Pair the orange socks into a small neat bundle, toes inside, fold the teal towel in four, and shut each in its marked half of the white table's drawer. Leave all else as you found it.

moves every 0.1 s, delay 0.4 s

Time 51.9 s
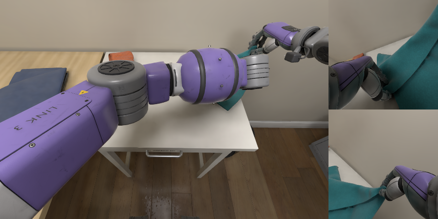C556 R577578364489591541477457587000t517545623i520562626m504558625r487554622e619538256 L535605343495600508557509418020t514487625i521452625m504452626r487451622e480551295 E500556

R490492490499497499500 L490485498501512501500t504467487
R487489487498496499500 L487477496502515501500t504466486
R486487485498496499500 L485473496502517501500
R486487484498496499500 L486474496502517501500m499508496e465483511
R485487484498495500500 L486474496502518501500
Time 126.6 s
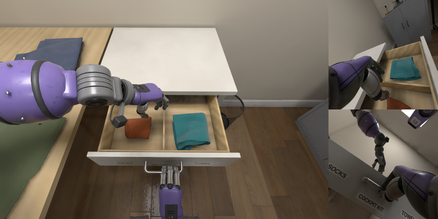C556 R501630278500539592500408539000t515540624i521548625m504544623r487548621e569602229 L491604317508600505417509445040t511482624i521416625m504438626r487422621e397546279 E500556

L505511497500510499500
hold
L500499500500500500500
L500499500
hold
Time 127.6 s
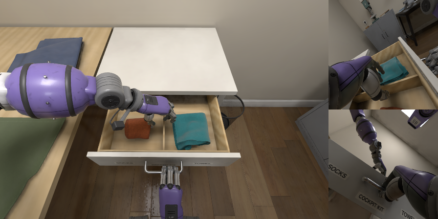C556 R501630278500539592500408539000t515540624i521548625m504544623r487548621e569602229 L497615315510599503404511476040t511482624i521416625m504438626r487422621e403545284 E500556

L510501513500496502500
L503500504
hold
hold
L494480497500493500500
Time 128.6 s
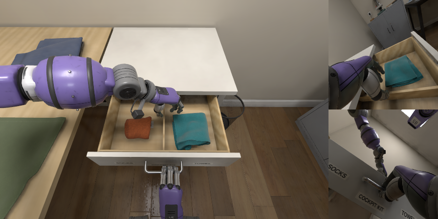C556 R501630278500539592500408539000t515540624i521548625m504544623r487548621e569602228 L503613324506600502408507462040t511482624i521416625m504438626r487422621e410546289 E500556

R500499535t503532484i498481489r501497499 L478485502500484500500
R500499542 L477487503500484500500
R500499548 L477488503500484500500
R500499553r500499499 L476488503500484500500
R500499555e496495530 L477488503499484500500
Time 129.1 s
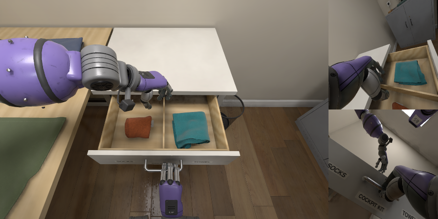C556 R501630283500539592500408539000t514540624i521547624m504544623r488546621e569602231 L492595323506600505423507437040t511482624i521416625m504438626r487422621e399540283 E500556

R500499556m501495497 L476487503499483501500
R500498556t504531484r499502501 L476488503500483501500
R500498554 L478488502500484500500
R499499550t505533482i498483491r500499500 L480490502500485500500e494492494
R499499545 L484492502500487501500
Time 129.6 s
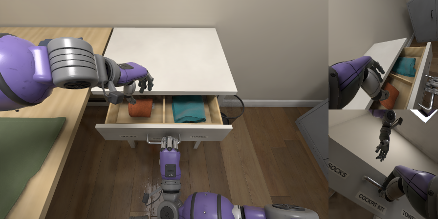C556 R501630307500539592500408539000t514541624i521547624m504544623r488543619e567601243 L480588324505600506446508416040t511482624i521416625m504438626r487422621e392538277 E500556

R499499537 L490495502500493501500
R499498531t504532483 L494497501
R499498526 L497499500
R499498521 L499499500500500500500
R499498513
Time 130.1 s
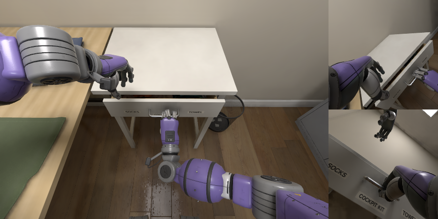C556 R501630335500539592500408539000t515541624i521548625m507544623r488543620e561598256 L468582326502600507472507404040t511482624i521416625m504438626r487422621e389534273 E500556

hold
hold
hold
hold
R499498501t504530484i498484492m498495497r500501500e501497504
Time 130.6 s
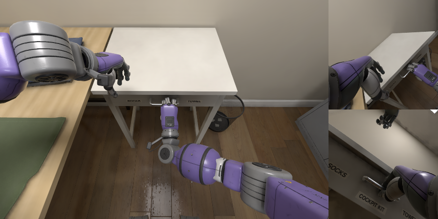C556 R501630348500539592500408539000t515541624i521548625m507544623r488543620e557596262 L467581326502600507474507404040t511482624i521416625m504438626r487422621e388534272 E500556

R499498502t502516492i499496497m498503499r499506501
R499498503t500496499i500510501m499515502r499519503
R500498503t500486501i500513500m499518502r499521503
R500499503t501484502i500515501m500513502r500512500
R501501504t501488501i500513501m500511501r501507499
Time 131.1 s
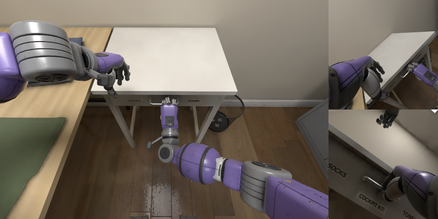C556 R501630348500539592500408539000t515541624i521548625m506544623r488543620e557595263 L467581326502600507474507404040t511482624i521416625m504438626r487422621e388534272 E500556

R501499505t500496501i500512502m500511502r501505500
R501498506t500501500i500512502m500512502r500503500
Rt500502500i500512502m500512502
Ri501513503m500513503
Ri501514503m500514503r500502501
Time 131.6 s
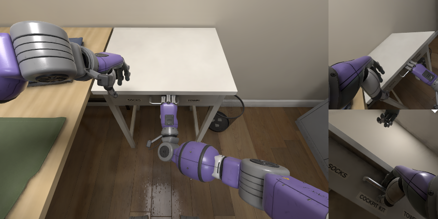C556 R501630349500539592500408539017t515527624i521559624m504559624r487564621e556595264 L467582326502600507474507404040t511482624i521416625m504438626r487422621e388534272 E500556

Ri501515504m500515503
R501496504t500498500i501519504m499519503r500504501
R501496493t500492500i500526503m499524502r500509500
R501494481t500487500i500534501m500528501r500516500
R504490472i500530498m500529499r500511500 L500500499
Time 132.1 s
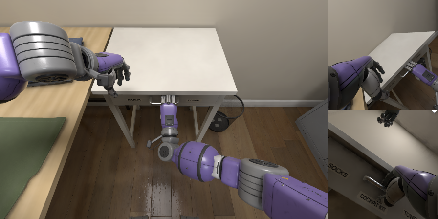C556 R501631350500539592500408539019t515527624i521561623m504561623r488566621e555595264 L467581326502600507474507404040t511482624i521416625m504438626r487422621e388534272 E500556

R509489468i500506499m500526498r500504500
R518489468i500490500
R525489467i500486501m500499500
R530487467i500490500m500486501e541493484
R530486469m500484501e538490485
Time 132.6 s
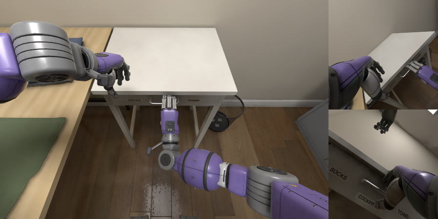C556 R502629341500539592501408539060t515515624i521595625m504585625r487581622e560596260 L467582326502600507474507404040t511482624i521416625m504438626r487422621e388534272 E500556

R519491480m500489501
hold
hold
R500501500m500499500
hold
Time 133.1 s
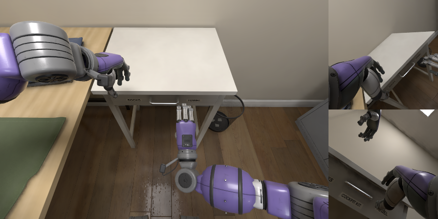C556 R515621324500539592500408539053t515514624i521580625m504583625r488580622e579594251 L467582326502600507474507404040t511482624i521416625m504438626r487422621e388534272 E500556

hold
R501500499
hold
hold
hold
hold
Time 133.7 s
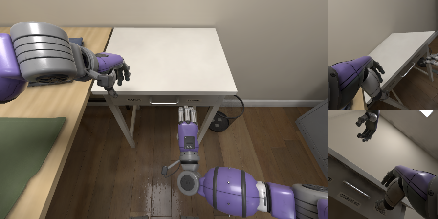C556 R516621323500539592500408539051t515514624i521580625m504580625r488580622e581593250 L467582326502600507474507404040t511482624i521416625m504438626r487422621e388534272 E500556

hold
hold
hold
hold
hold
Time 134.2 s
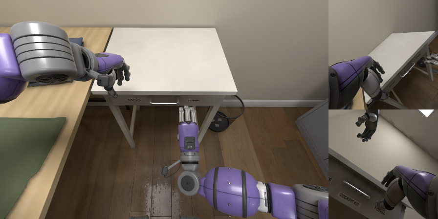C556 R516621323500539592500408539051t515514624i521580625m504580625r488580622e581593250 L467582326502600507474507404040t511482624i521416625m504438626r487422621e388534272 E500556

hold
hold
hold
hold
hold
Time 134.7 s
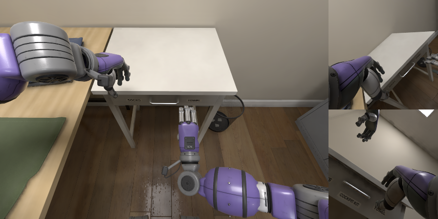C556 R516621323500539592500408539051t515514624i521580625m504580625r488580622e581593250 L467582326502600507474507404040t511482624i521416625m504438626r487422621e388534272 E500556

done
